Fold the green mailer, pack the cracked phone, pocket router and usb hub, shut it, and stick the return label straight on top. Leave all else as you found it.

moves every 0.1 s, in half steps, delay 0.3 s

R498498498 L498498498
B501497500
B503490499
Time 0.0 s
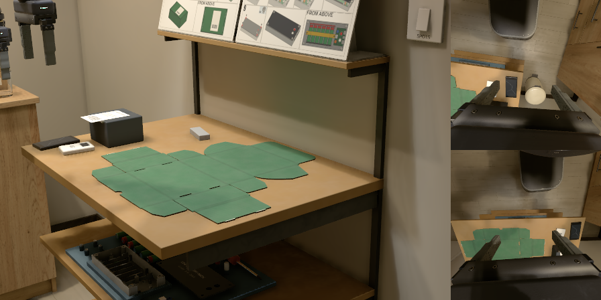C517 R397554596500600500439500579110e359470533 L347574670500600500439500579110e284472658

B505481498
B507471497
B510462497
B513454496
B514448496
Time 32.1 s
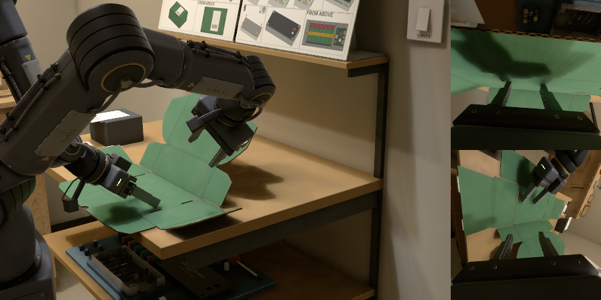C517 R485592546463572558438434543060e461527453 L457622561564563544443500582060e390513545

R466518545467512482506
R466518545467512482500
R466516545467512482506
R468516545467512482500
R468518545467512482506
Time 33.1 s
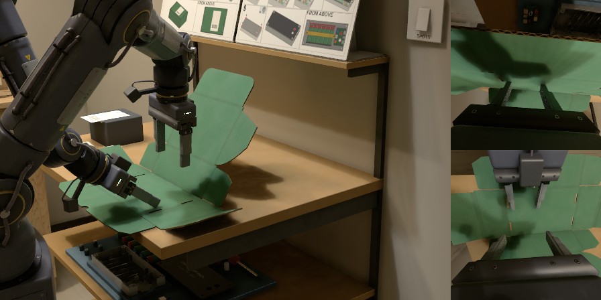C517 R468603568496600507441492580084e457517489 L457622561564563544443500582060e390513545

R498560500
R498536500
R498520500 L496506501498500502483
R498512500 L492492497
R498512500 L483478496498498502465
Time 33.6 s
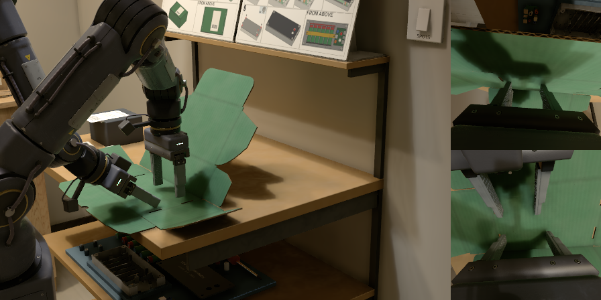C517 R466623571500600500443500582084e462525504 L457622562564563544443500582060e390513545

R498516500 L459468498499496506500
R498520498 L432472502498496512479
L414486508496496517500
L405498511497494519492
L403504512497492519500
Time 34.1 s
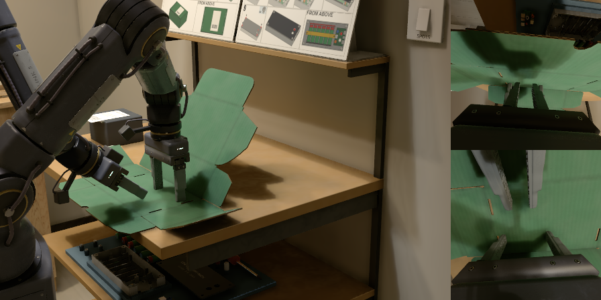C517 R466624571500600500443500582084e462525504 L448617561560567544442498581018e382507549

L401506512495492519497
L399506514495492521500
L407512513497492521495
L433536512498494514500
L459562510499496510500
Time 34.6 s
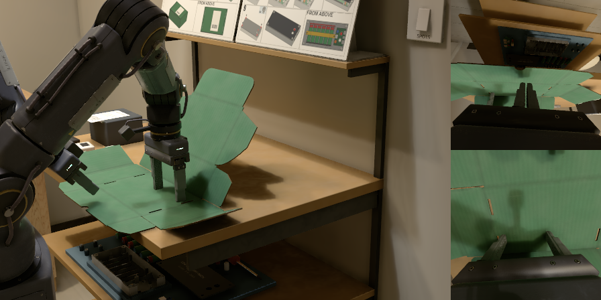C517 R466624571501600500443500582084e462525504 L425617564546577544438492578003e371502556

L483564508499498506500e559526435
L497550507
L501526504
hold
L500500500
